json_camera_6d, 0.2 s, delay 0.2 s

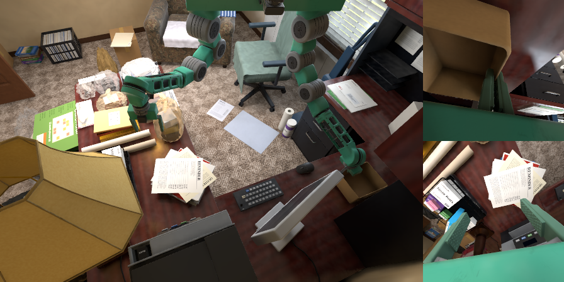R -281 -57 1029, -1 56 83, 100 0 1, 104. L 777 168 1297, 39 39 84, -36 -77 52, 3. Base. Camera 1240, 1 -56 -83
{"right": {"position": [-0.281, -0.057, 1.029], "rotation": [-0.009, -0.827, 0.562, 1.000, -0.003, 0.011], "gripper": 0.104}, "left": {"position": [0.777, 0.168, 1.297], "rotation": [-0.849, 0.504, 0.159, -0.360, -0.772, 0.524], "gripper": 0.003}, "base": [0.000, 0.000, 0.000]}

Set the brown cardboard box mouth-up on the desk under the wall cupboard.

{"right": {"position": [-0.281, -0.057, 1.029], "rotation": [-0.009, -0.827, 0.562, 1.000, -0.003, 0.011], "gripper": 0.104}, "left": {"position": [0.777, 0.176, 1.311], "rotation": [-0.849, 0.504, 0.159, -0.360, -0.772, 0.523], "gripper": 0.029}, "base": [0.000, 0.000, 0.000]}
